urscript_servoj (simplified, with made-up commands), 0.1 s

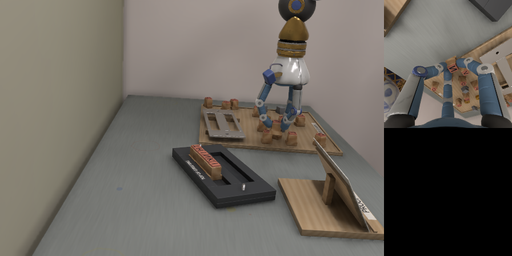R joints -5 25 -15 112 9 45 52, 475 -57 81, -1 0 -100, 38 -92 -1, 15, tips 0 -10 146, 23 14 147, -9 5 147. Torso joints 542. Base. Camera 694 803 347, -2 -95 -32, -100 0 6
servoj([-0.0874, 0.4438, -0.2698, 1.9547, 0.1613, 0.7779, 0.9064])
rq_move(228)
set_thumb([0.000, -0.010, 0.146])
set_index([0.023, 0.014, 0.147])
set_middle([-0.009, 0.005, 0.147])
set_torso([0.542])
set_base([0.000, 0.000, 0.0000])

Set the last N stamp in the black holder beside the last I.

servoj([-0.1560, 0.5194, -0.2153, 1.8186, 0.1476, 0.8257, 0.9083])
rq_move(254)
set_thumb([0.000, -0.007, 0.145])
set_index([0.016, 0.009, 0.144])
set_middle([-0.005, 0.005, 0.145])
